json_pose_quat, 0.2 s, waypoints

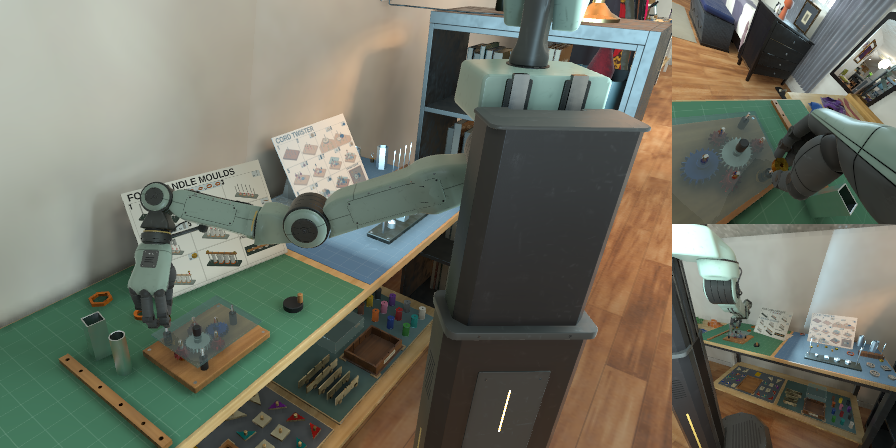R 95 687 100, 0 0 -100, -100 7 0, 17, tips 19 38 148, 31 74 150, 8 74 149, -13 52 67. Base. Camera -801 357 821, 88 -5 -47, -4 -100 3
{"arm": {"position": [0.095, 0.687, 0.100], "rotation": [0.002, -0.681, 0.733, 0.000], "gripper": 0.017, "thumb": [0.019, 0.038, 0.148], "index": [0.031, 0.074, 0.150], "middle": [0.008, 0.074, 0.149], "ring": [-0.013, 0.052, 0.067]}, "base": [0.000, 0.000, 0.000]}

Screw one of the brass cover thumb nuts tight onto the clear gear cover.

{"arm": {"position": [0.095, 0.687, 0.096], "rotation": [0.003, -0.680, 0.733, 0.000], "gripper": 0.002, "thumb": [0.021, 0.061, 0.140], "index": [0.028, 0.060, 0.145], "middle": [0.008, 0.065, 0.146]}}
